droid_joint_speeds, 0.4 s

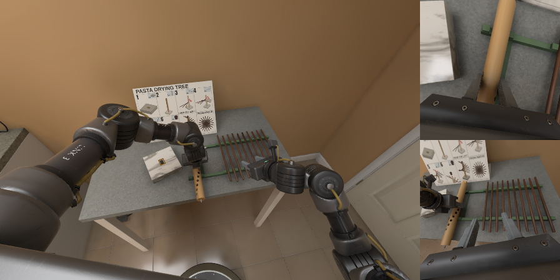R joints 21 18 -24 119 -64 -62 -107, 534 -96 187, 66 39 -64, 51 -86 0, 51. L joints 74 12 -114 74 -57 -29 -8, 597 150 34, 35 12 -93, 33 -95 0, 36. Torso joints 911. Base. Head 8 48. Camera 128 11 745, 66 9 -74, 14 -99 0

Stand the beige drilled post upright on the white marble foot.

[0.00, 0.00, 0.00, 0.00, 0.00, 0.00, 0.00, 0.54, 0.02, 0.00, 0.01, 0.02, -0.03, 0.00, 0.02, 0.77, 0.000, 0.000, 0.000, 0.000, 0.00, 0.00]
